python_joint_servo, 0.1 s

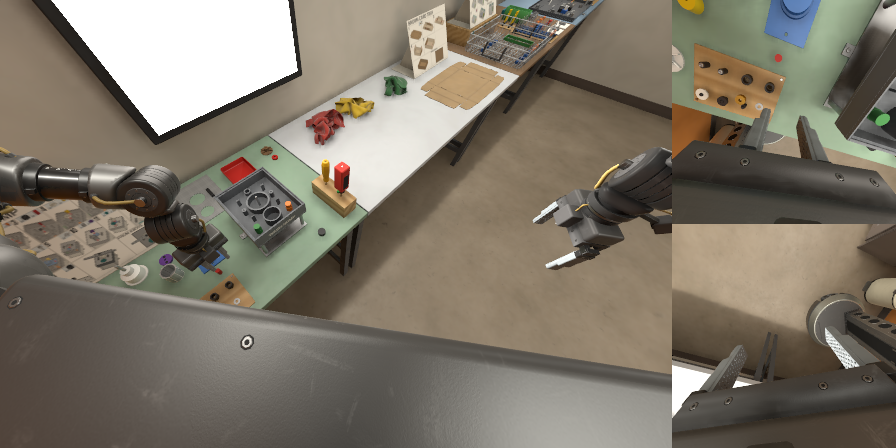R joints 115 64 -122 118 -77 5 -125, 420 -440 1127, 0 0 -100, -100 6 0, 110. L joints 83 65 -117 134 -67 -25 35, 308 380 984, 0 0 -100, 87 -50 0, 38. Torso joints 911. Base. Camera 118 10 1591, 51 8 -86, 15 -99 0
right.servo_j([2.014, 1.125, -2.130, 2.066, -1.350, 0.094, -2.179])
right.gripper.move(0.110)
left.servo_j([1.445, 1.127, -2.039, 2.332, -1.164, -0.434, 0.609])
left.gripper.move(0.038)
torso.move(0.911)
base.move(0.000, 0.000, 0.000)

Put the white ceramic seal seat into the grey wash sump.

right.servo_j([2.014, 1.124, -2.130, 2.067, -1.350, 0.093, -2.178])
left.servo_j([1.316, 1.224, -2.067, 2.376, -1.072, -0.575, 0.506])
